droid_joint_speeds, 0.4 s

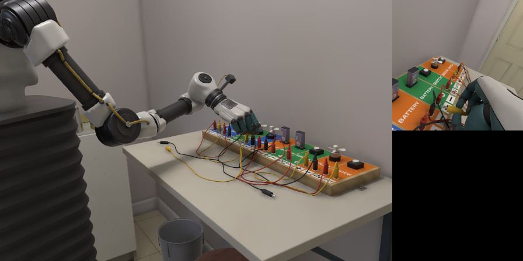R joints 20 20 79 -35 -92 104, 466 -526 943, 24 -33 -91, -32 -92 24, 1, tips 18 34 106, 18 57 108, 7 44 66, -10 42 59, -22 40 53. Torso joints 412. Base. Camera -428 -1030 1261, 75 60 -28, 62 -79 -5

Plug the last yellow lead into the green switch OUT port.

[-0.13, 0.19, 0.00, -0.04, 0.28, -0.61, 1.00, 0.000, 0.000, 0.000, 0.000, 0.000, 0.000, 0.000, 0.000, 0.000, 0.000, 0.000, 0.000, 0.000, 0.000, 0.000, 0.000, 0.000, 0.000, -0.002]
